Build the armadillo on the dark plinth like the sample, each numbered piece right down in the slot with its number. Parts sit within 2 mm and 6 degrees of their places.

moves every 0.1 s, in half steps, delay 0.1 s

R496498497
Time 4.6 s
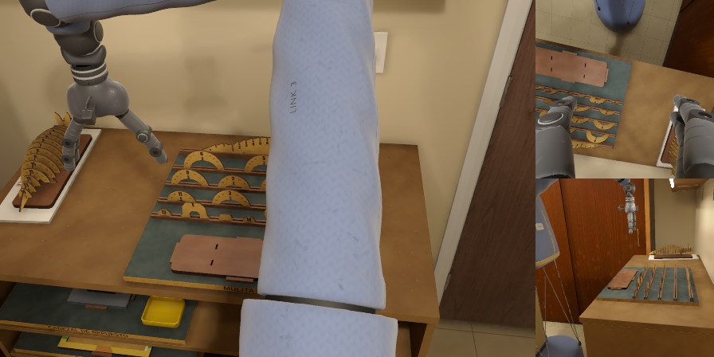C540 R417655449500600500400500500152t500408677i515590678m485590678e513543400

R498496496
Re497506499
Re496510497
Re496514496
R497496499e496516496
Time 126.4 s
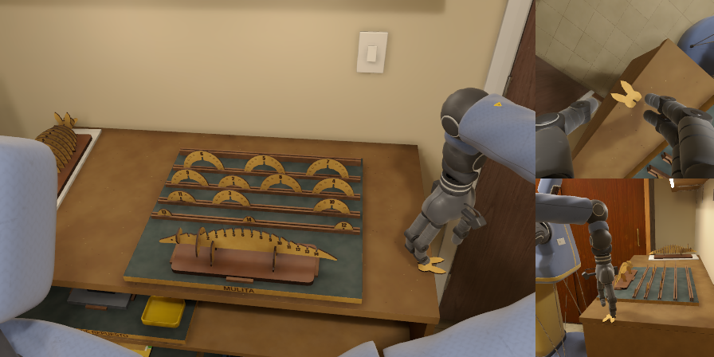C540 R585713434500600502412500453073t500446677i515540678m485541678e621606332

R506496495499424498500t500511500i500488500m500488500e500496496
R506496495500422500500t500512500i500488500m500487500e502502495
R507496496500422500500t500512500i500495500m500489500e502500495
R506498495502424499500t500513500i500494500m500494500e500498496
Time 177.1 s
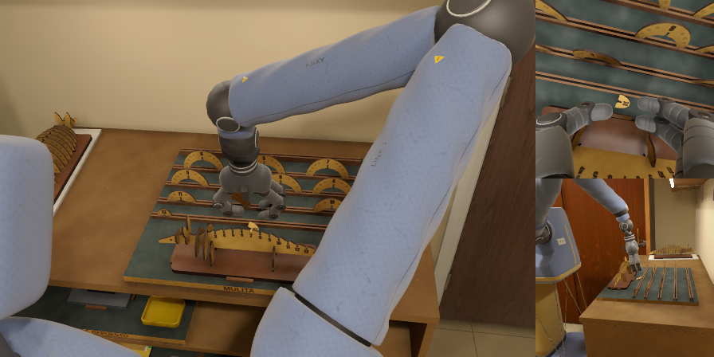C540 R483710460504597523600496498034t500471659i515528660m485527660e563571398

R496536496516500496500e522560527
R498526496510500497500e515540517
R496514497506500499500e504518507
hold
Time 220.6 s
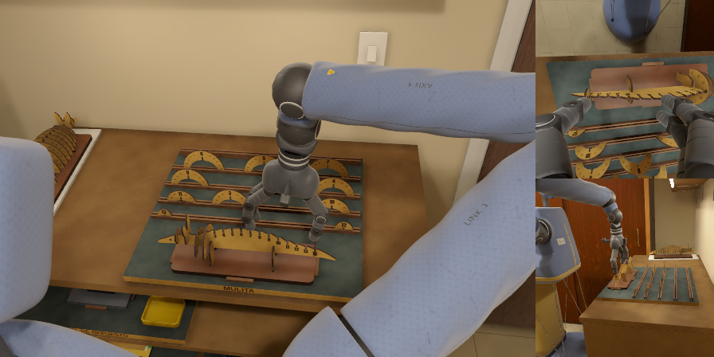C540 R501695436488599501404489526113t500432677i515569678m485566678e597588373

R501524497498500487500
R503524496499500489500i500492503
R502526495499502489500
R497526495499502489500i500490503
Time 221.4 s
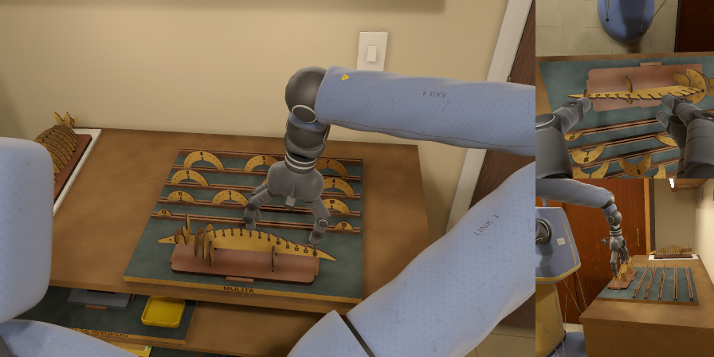C540 R501696436482598502405482526113t500432677i515569678m485566678e601592369

R500532496500502496500t500499500i500488502
R500532496500502496500
R498534496500500496500t500499500i500487502
R498534496i500486503
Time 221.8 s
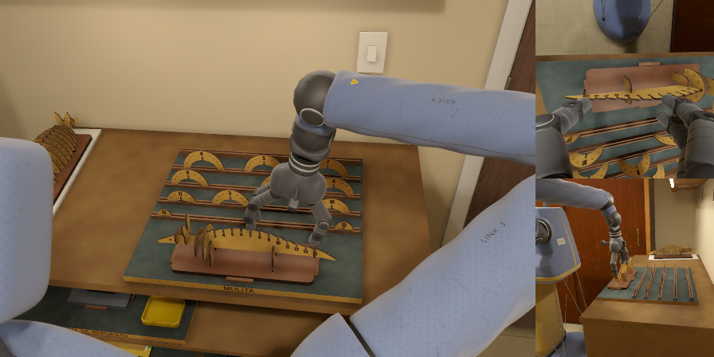C540 R501698436478598502406478526113t500433677i515570677m485566678e604595367

R497534495i500484503
R497536495i500483503
R497540495499500485500i500482504e479492530
R497498499500500500500i500481504e504504494
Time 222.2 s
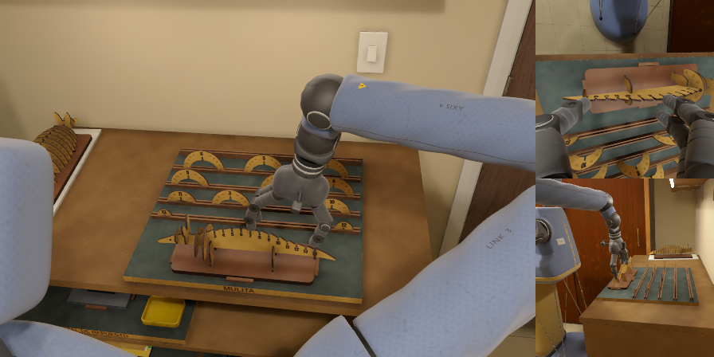C540 R502698436476597503406476525114t500433676i515571677m485566678e606597366

Rt500498501i500479504
hold
Ri500491501
Rt500501500i500493500
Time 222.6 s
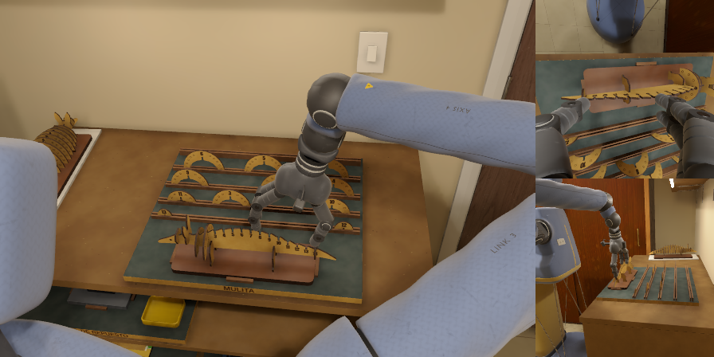C540 R502697436473596503407473526110t500431677i515560680m485566678e607598364

Ri500496500
R498504496t500502500i500497500
R498494496i500498501
R498488496i500500501
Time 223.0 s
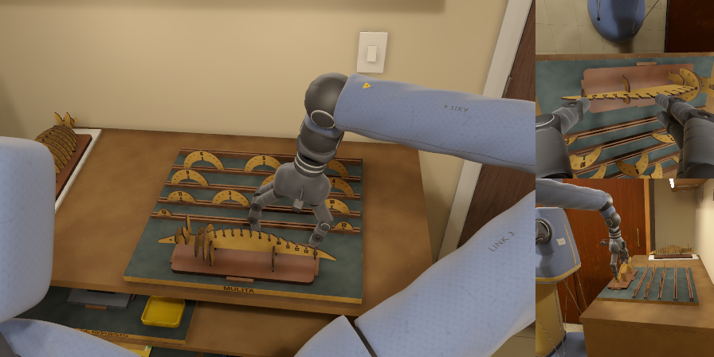C540 R502697436474596503407474526109t500431677i515560679m485566678e607597364

R497488499i500505500
Ri500507499
Ri500507498
hold
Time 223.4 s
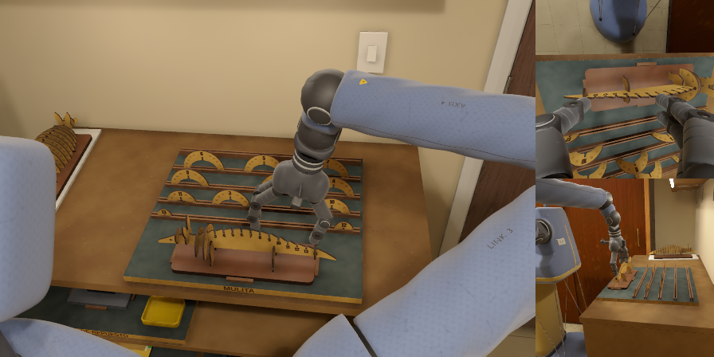C540 R501696436476597503406476525110t500432677i515562680m485566678e606596364

hold
R493494499500498500500t500504500i500498500m500499500
R486490503502492499500t500513500i500489500m500490500
R467486514503480496500t500513500i500488500m500489500
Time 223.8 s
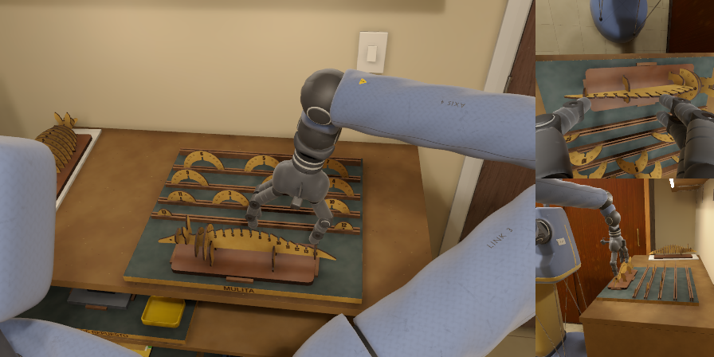C540 R501695436476597503406476525111t500433677i515566678m485566678e605596365

R445486525503468496500i500488500m500489500
R420486538504452494500i500488500m500489500e431460581
R403486548505440493500t500503500i500488500m500488500e411456598
R394490553505434493500t500504500i500488500m500488500e401470606
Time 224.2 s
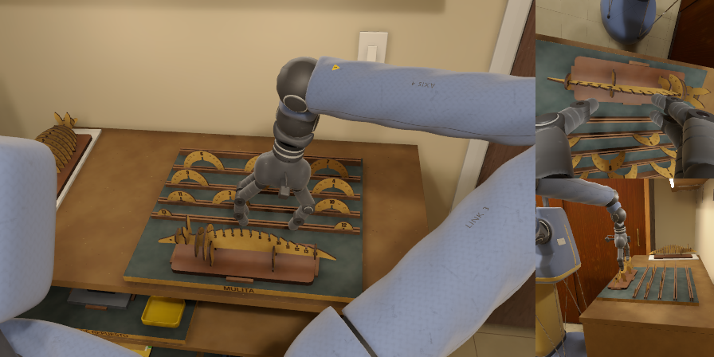C540 R491693441478598499402478502084t500445677i515551678m485553678e595589377

R394496551506434495500t500508500i500488500m500488500e396480601
R395500550506434495500t500511500i500488500m500488500e387474592
R395504550506434495500t500512500i500488500m500487500e379472585
R394514551506434495500t500512500i500488500m500487500e373478581
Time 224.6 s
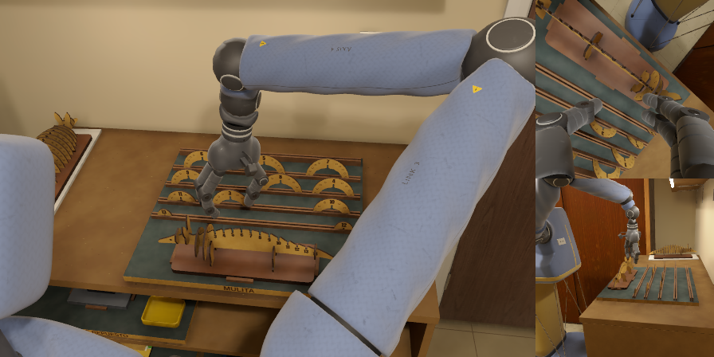C540 R469692453485599493413483454062t500453677i515536678m485538679e571581399

R392524552508434494500t500512500i500488500m500487500e367488578
R394532551508434494500t500513500i500488500m500487500e377520580
R395540550508434494500t500513500i500494500m500494500e379534576
R403550547506438495500t500513500i500496500m500495500e378524561
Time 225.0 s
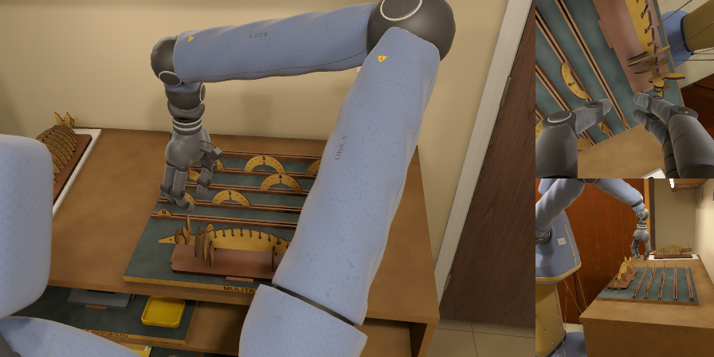C540 R446697465494599491446489417031t500468677i515522678m485523679e542579417

R422554537507450496500t500507498i500493498m500493498e397518545
R444556526505466497500t500503500i500498500m500498500e428524534
R470550513504482500500t500502500
R488544504503492501500
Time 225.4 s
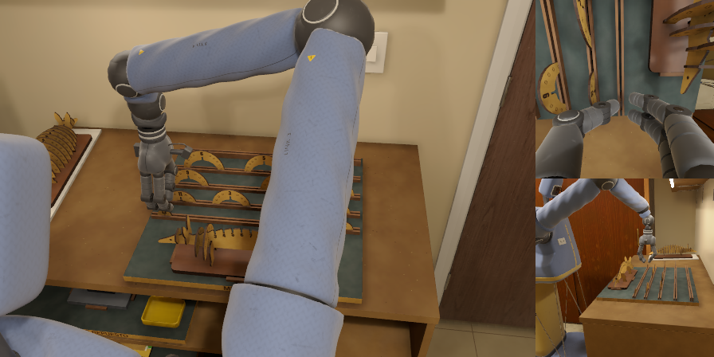C540 R429709473500600493480493402013t500480676i515516677m485516678e519584428

R498530501t500501500m500501500
R497518499
hold
R498500496502500499500
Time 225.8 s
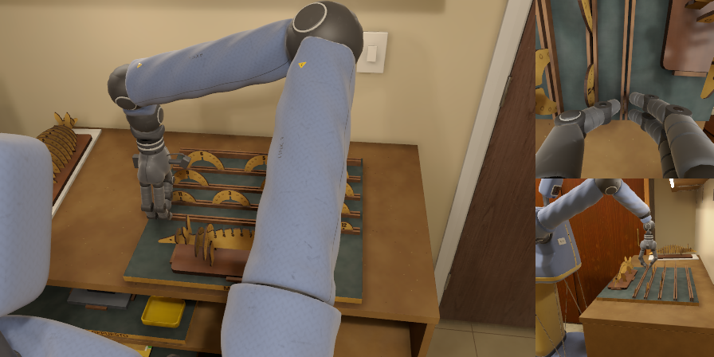C540 R427716474500600493484493401013t500481676i515517678m485517678e517588430

R499498498
hold
hold
hold
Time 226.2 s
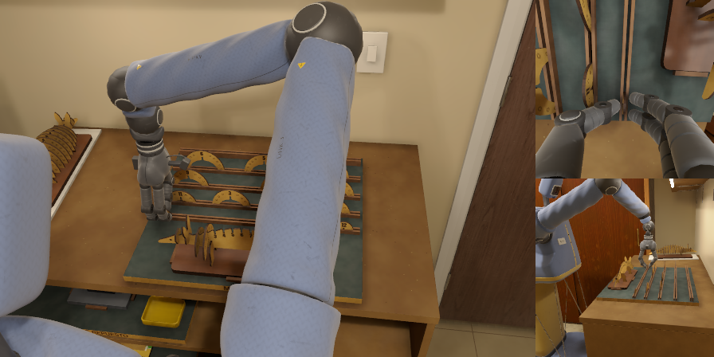C540 R427717474500600494484494401014t500481676i515517678m485517678e517588430

hold
Rt500505500i500495500m500495500
hold
Rt500505500i500494500m500494500
Rt500505500i500494500m500494500
Rt500505500i500494500m500494500
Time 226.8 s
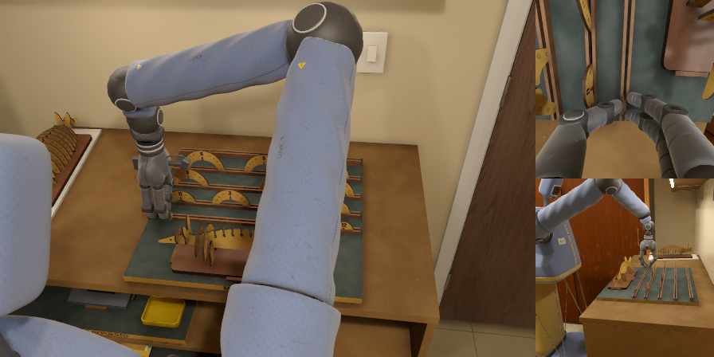C540 R427717474500600494484494401004t500486676i515512678m485513678e517588430

Rt500502499i500498499m500498499
Rt500507496i500495497m500495497
Rt500512494i500491495m500491495
Rt500514493i500489495m500490495
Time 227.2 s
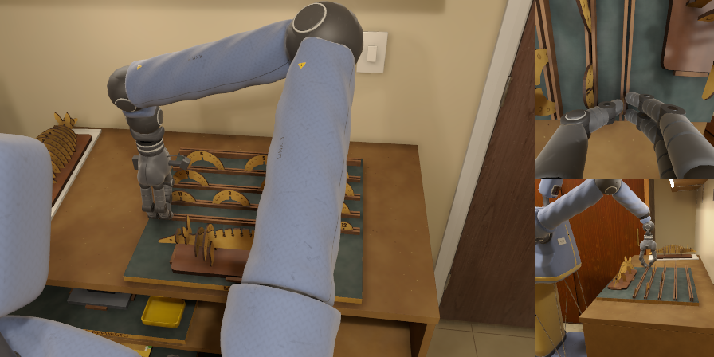C540 R427717474500600494484494401000t500487677i515510678m485510678e517588430

Rm500490496
Rt500513494
Rm500490496
hold
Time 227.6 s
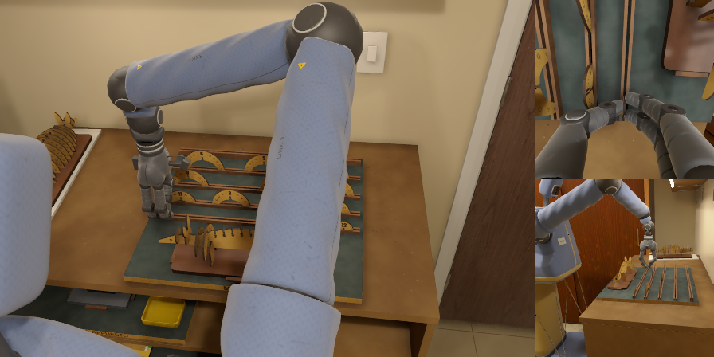C540 R427717474500600494484494401000t500488676i515509678m485510678e517588430

hold
R499492498
R499480498
R499464498500502500500
R503444496
R515434490500508500500e518464478
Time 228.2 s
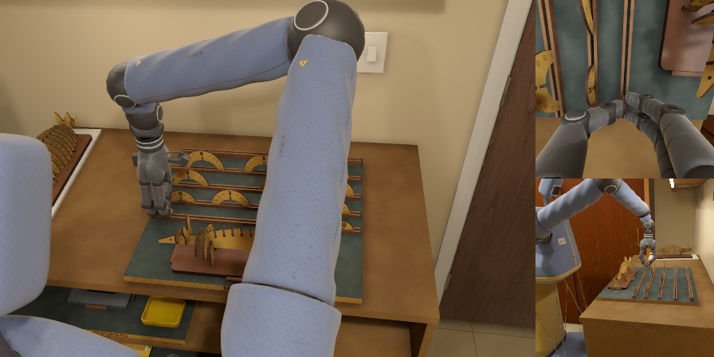C540 R428713474500600494484494402000t500488676i515509678m485510678e518586429

R531432482500518500500
R555438470498530501500
R579446461498542501500
R598454451498552501500e612494451
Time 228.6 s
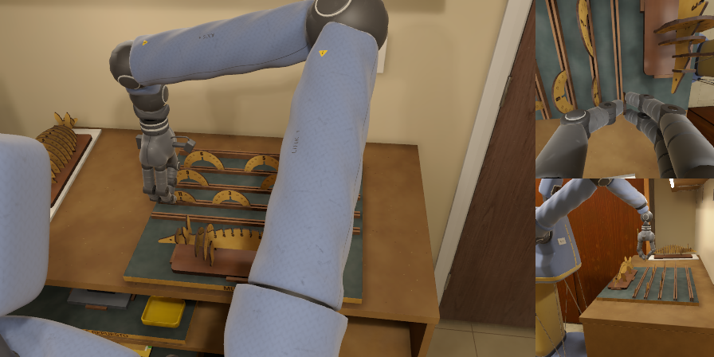C540 R435699470499600494471494405000t500488676i515509678m485510678e527579423

R610462443496558502500e624498440
R617468439496562500500e630508433
R619476438496564500500e629516427
R619484438496564500500e619500411
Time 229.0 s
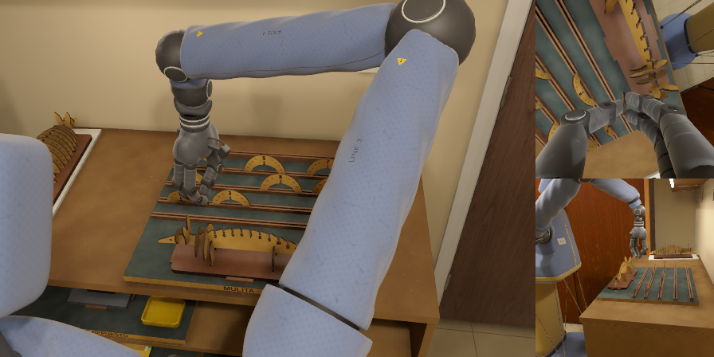C540 R458691459495600495435493425000t500488676i515509678m485510678e554578409

R621492437496564500500e611492400
R621500437496564500500e612512402
R619506438496564502500e612534402
R613514444496560502500e603546406
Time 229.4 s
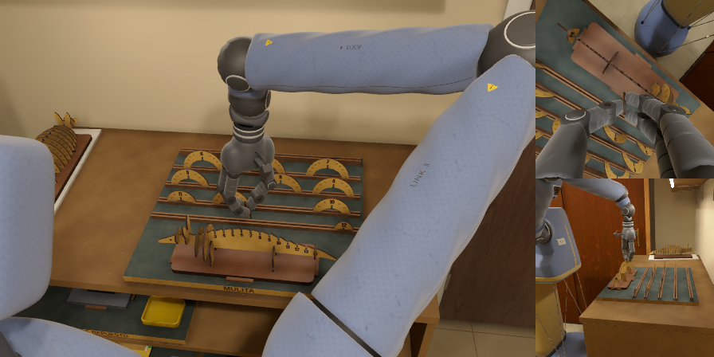C540 R484689446491600496407491464000t500488676i515509678m485510678e580579388

R603520446497556499500e590550412
R585522455497546499500e572546424
R562524467497534499500e552538443
R538524479499522498500
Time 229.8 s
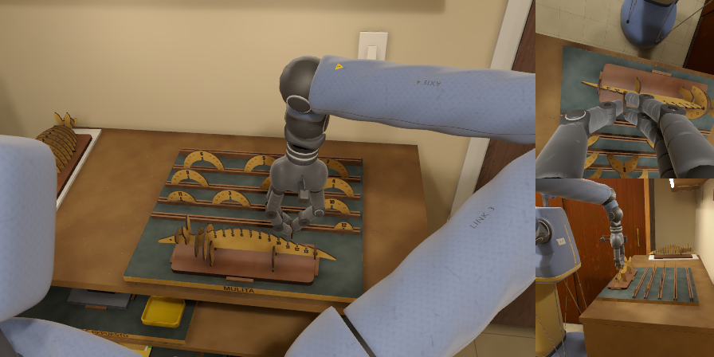C540 R507694435489599499401489505000t500488676i515509678m485510678e600588369

R519520488499512498500
R506512495
hold
hold
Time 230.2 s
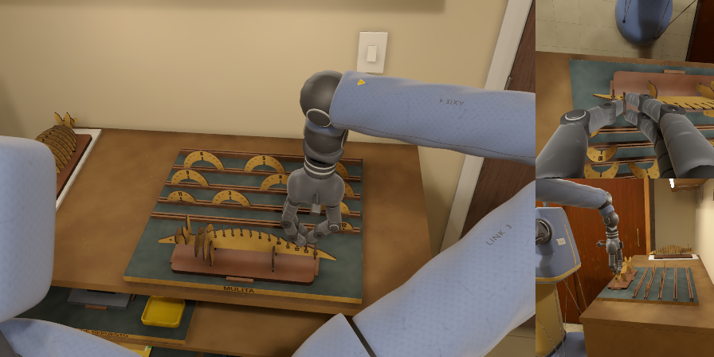C540 R513698432489599499402489516000t500488676i515509678m485510678e605593364

hold
hold
R497498499
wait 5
R497500499
R496502500
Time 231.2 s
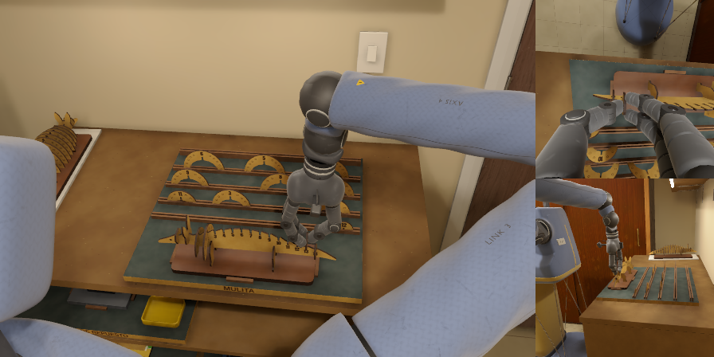C540 R513698432489599499402489516000t500488676i515509678m485510678e605593364

R496506500499500498500
R497508499
R497508499
R499508498
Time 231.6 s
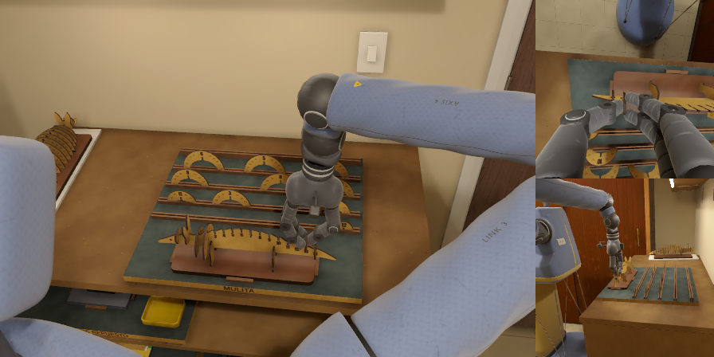C540 R513700432490599499402490516000t500488676i515509678m485510678e604593366

R499506498
R496504497
R496500497
hold
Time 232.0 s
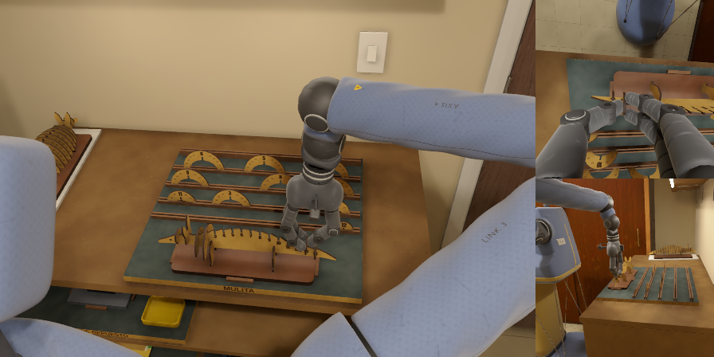C540 R513702432490599499402490516000t500488676i515509678m485510678e604594366

hold
Rt500512495
R497496499t500506498i500495498m500495498
Rt500499500i500501500m500501500
Rt500499500i500502500m500502500
R497496499t500497500i500503500m500503500
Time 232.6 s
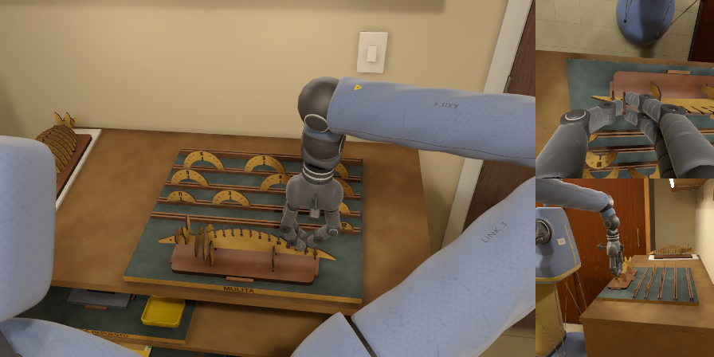C540 R513702432490599499402490516000t500488676i515510678m485510678e604594366

R499490498t500497500i500503500m500503500
R499482498
R496472497i500503500m500503500
R496468497t500499500e501486488
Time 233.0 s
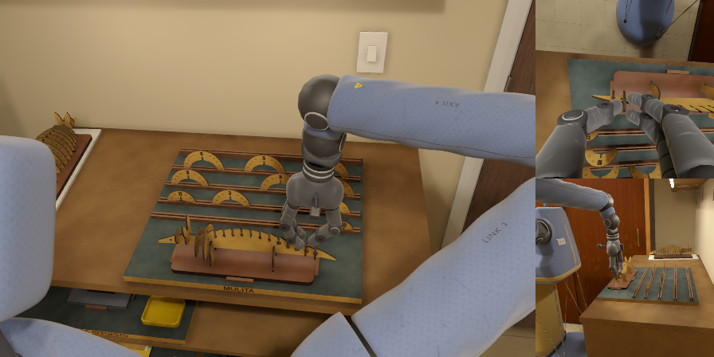C540 R513700432490599499402490516007t500484676i515514678m485514678e604594365

R496470497t500499500
R497478499t500499500
R497488499
hold
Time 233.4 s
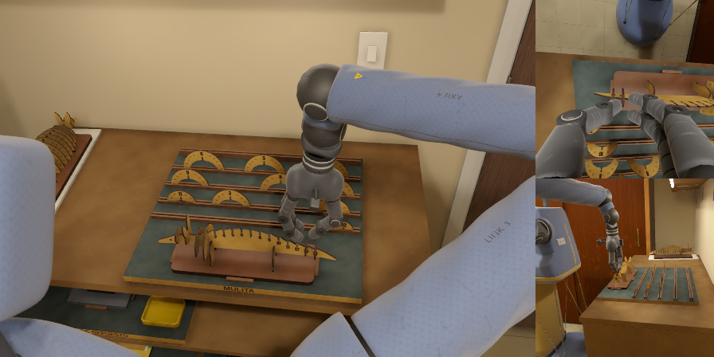C540 R513695432490599499402490516010t500483676i515516678m485516678e604591364

hold
hold
R487496502500502500500t500491500i500509500m500509500
R476496505500506500500t500483500i500517500m500517500
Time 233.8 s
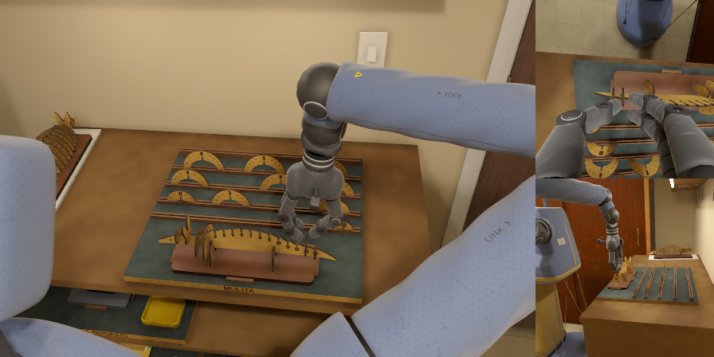C540 R513694432490599499402490516011t500483676i515516678m485516678e604590364

R458496510501510502500t500476500i500524500m500524500
R445496512501512502500t500474500i500526500m500526500e478492531
R444494513500512500500t500473500i500527500m500527500e473486536
R450494512501512502500t500482500e479492529
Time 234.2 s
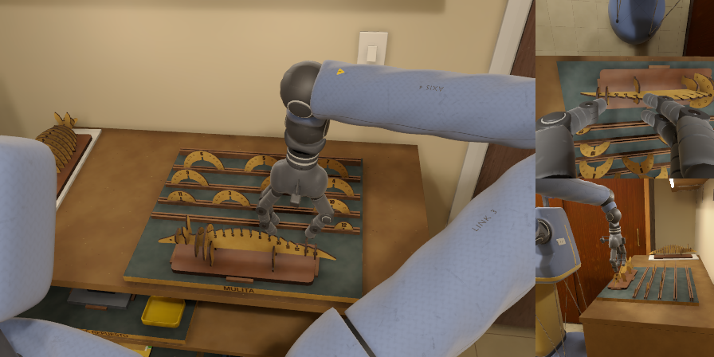C540 R504694435489599500403490523066t500455677i515543678m485543678e600589370

R468494507501508502500e491504518
Re498506505
R496502497499500498500
R496508497498500496500
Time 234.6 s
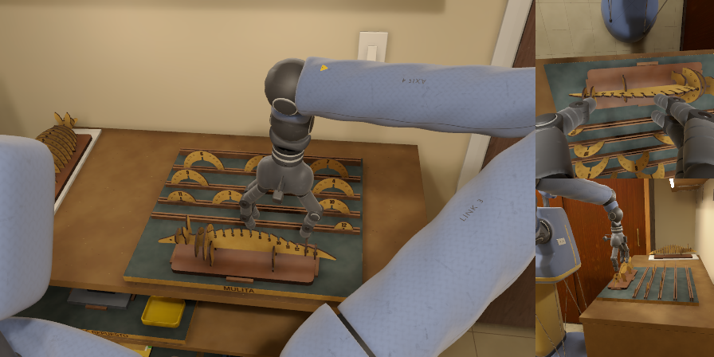C540 R498693436489599500405489528094t500441677i515557678m485557678e596587375

R496510500
R497510499501500497500
R498512496i500502500
R498514496500500496500i500503500
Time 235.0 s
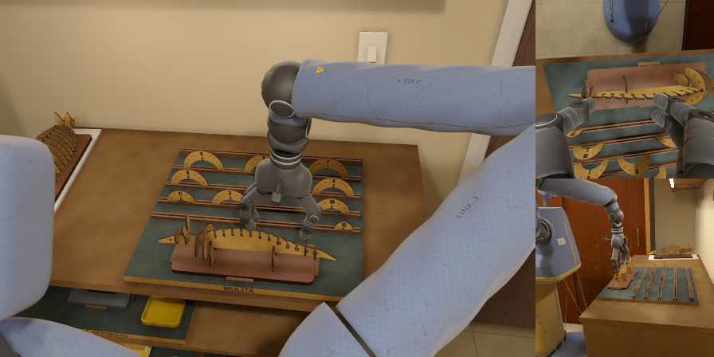C540 R498695436490600500404491528093t500441677i515556677m485558678e595587377

R499514498
Ri500503502
Ri500503502
Ri500503503
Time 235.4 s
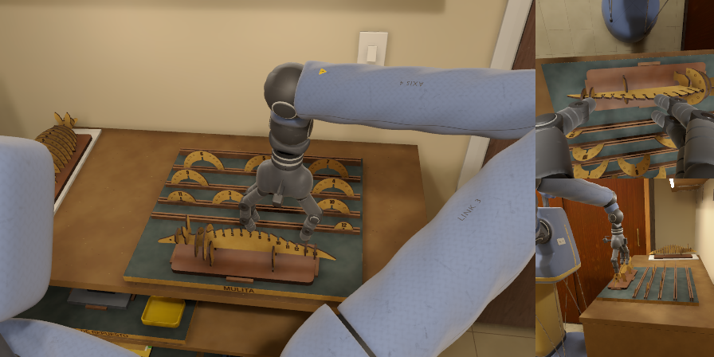C540 R498696436489599500404490528094t500441677i515557676m485558678e595588376

Ri500504503
hold
hold
hold
R500514496
